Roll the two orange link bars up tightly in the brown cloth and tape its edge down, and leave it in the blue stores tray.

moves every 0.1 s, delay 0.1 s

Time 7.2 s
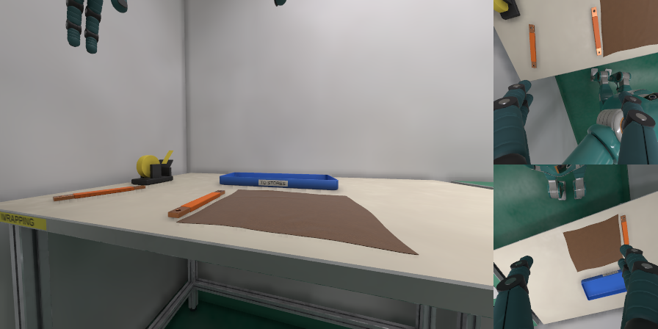C502 R527449294500600499415501552126t500425646i512574647m488574647e581416251 L444451316500600499585499447126t500575645i512426647m488426647e391426274 E532503

hold
R500498500e500502503 L500498500e498501504
R500493499e501504509 L500493499e496502511
R499486499e500503512 L499487499e495498514
R499480500e498498512 L499481500e497489510
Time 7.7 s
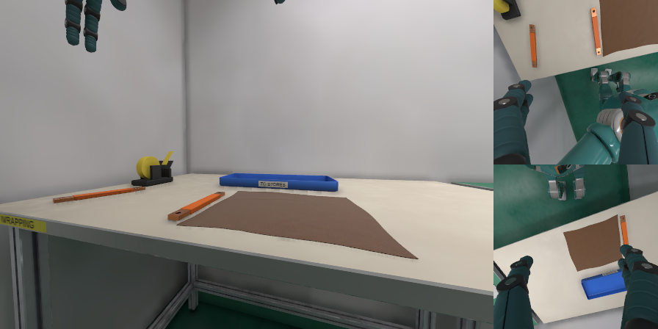C502 R527447294500600499415501552126t500425646i512574647m488574647e581418252 L444449315501600499585499447126t500575645i512426647m488426647e390427277 E532503

R500475499501500499500e496491509 L500475500501500500500e500480502
R500473499e495485503 L500473499e501475497
R500476499e496480499 L500476499e500477498
R499477500e497478497 L500477499500500499500e499478499
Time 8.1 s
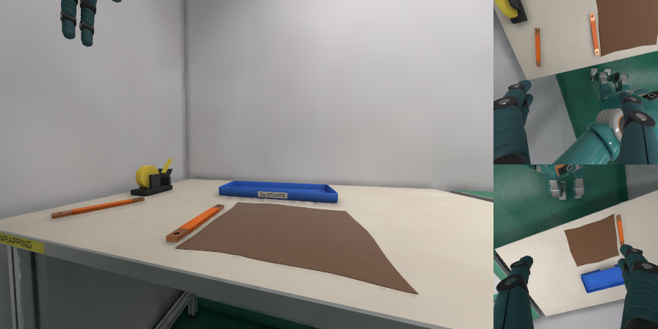C502 R524443294501600500415500553126t500425646i512574647m488574647e577422256 L441446316501600501584500446126t500575645i512426647m488426647e387427280 E532503

R499478500e497478496 L500478500e498478500
R499478499e497477496 L499478500e498478501
R500478499e498477495 L500478499e498479502
R500478499e497478495 L500478499e497479502
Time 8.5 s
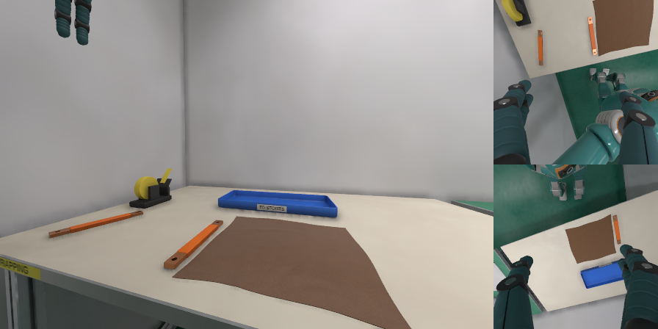C503 R524442291501600500415501553126t500425646i512574647m488574647e576421251 L441445312501600500585499447126t500575645i512426647m488426647e387426276 E532503

R500478500501500500500e496478495 L500478500501500500500e497478502
R499479500e496478495 L499479500e497479503
R499479500e496479494 L500479500e497479503
R500480500e495479494 L500480500e497480504
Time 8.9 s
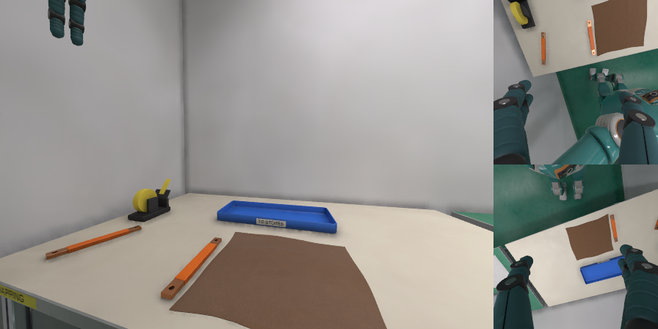C503 R527446288501600501415500553126t500425646i512574647m488574647e577424247 L444448311501600501584499446126t500575645i512426647m488426647e389429276 E532503

R501482501e495480493 L500482501e497481506
R501487502499500500500e495482493 L501486502499500500500e497481504
R502494503e497488494 L502493503e498483502
R502501504499500501500 L502500503499500501500e500492503
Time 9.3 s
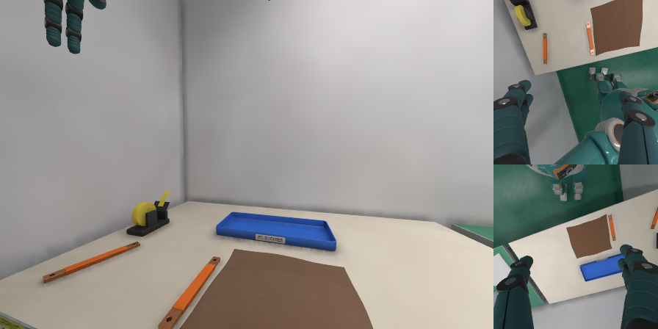C503 R525450293501600500415501552126t500425646i512574647m488574647e573427249 L442453315501600500585499447126t500575645i512426647m488426647e386432281 E532503

R502503502 L501502502
hold
hold
hold
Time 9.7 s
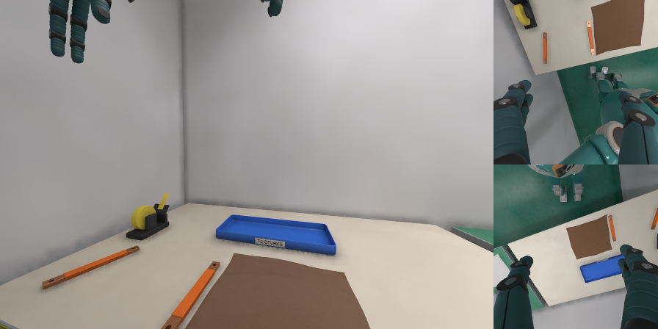C502 R524452291500600499415500552126t500425646i512574647m488574647e571427245 L440454313500600499585500447126t500575645i512426647m488426647e384431278 E532503

E497503
R500499500 E479521
E449552
E417583
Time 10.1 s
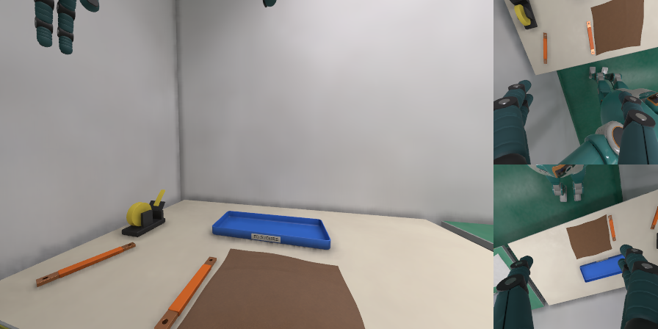C504 R524455290500600499414500551126t500425646i512574647m488574647e572430245 L440456310500600500586500448126t500575645i512426647m488426647e384433275 E529505

E398602
E400600
E423577
hold
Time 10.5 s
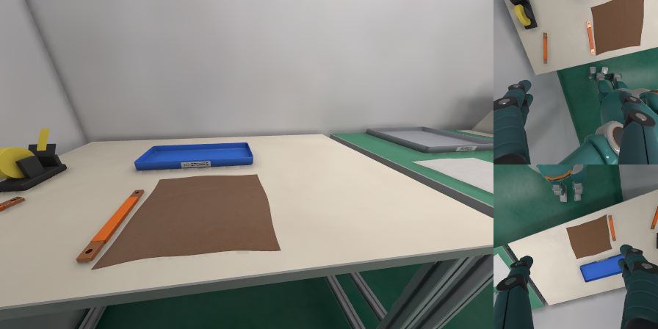C525 R496447294500600500401500515126t500425646i512574647m488574647e558422271 L411449281500600500599500484126t500575645i512426647m488426647e372426228 E506528

hold
hold
hold
hold
